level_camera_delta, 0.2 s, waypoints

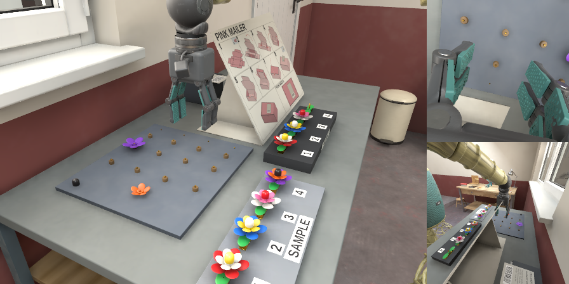R -42 295 663, 1 100 -1, -88 1 47, 67. Base. Camera 404, 0 48 88, 100 -1 0

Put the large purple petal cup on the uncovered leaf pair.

R445500512500500501500 B500500500
